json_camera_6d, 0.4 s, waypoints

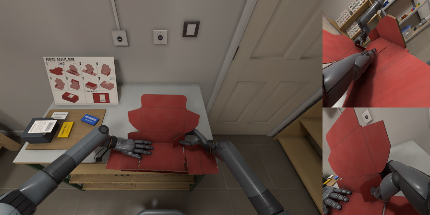R 103 162 740, -90 27 34, 1 -77 63, 22, tips 17 32 121, 26 70 124, 6 71 124, -15 71 121. L -142 255 778, 31 61 73, -95 20 24, 29, tips 58 -103 74, 34 -144 95, 6 -154 100, -22 -145 96. Base. Head 0 50. Camera 1517, 0 -65 -76
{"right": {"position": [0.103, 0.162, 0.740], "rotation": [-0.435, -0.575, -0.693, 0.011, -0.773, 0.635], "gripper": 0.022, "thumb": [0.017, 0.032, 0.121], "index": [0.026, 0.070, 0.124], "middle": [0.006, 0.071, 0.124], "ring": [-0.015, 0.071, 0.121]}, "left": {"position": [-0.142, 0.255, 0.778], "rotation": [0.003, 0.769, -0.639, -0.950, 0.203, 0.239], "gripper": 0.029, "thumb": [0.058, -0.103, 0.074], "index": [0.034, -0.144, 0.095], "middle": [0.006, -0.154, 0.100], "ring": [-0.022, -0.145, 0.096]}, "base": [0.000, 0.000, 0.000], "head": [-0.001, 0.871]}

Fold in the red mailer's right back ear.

{"right": {"position": [0.098, 0.160, 0.743], "rotation": [-0.428, -0.592, -0.683, 0.020, -0.761, 0.648], "gripper": 0.024, "thumb": [0.017, 0.032, 0.122], "index": [0.026, 0.069, 0.124], "middle": [0.006, 0.072, 0.125], "ring": [-0.015, 0.068, 0.120]}, "left": {"position": [-0.146, 0.265, 0.786], "rotation": [0.002, 0.757, -0.653, -0.970, 0.160, 0.182], "gripper": 0.014, "thumb": [0.058, -0.104, 0.074], "index": [0.033, -0.143, 0.097], "middle": [0.006, -0.130, 0.120], "ring": [-0.022, -0.143, 0.099]}, "base": [0.000, 0.000, 0.000], "head": [-0.003, 0.870]}
